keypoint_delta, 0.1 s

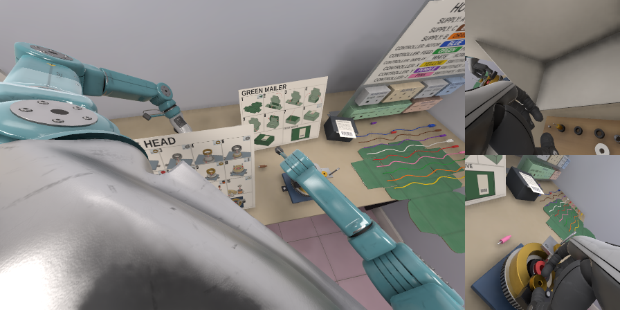R 273 573 244, 0 100 1, 97 0 26, 10, tips 16 29 107, 18 64 108, 7 45 64. L -201 568 415, 0 100 0, -75 0 66, 11, tips 17 -28 107, 18 -66 107, 6 -44 74. Base. Head 39 58. Camera 674, 0 85 53, 100 0 0

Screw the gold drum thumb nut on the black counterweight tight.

R498501501497500496505500499t500498500i500502500m500500501 L500500500497501503504501497t500500500i500500500m499500500 B500500500
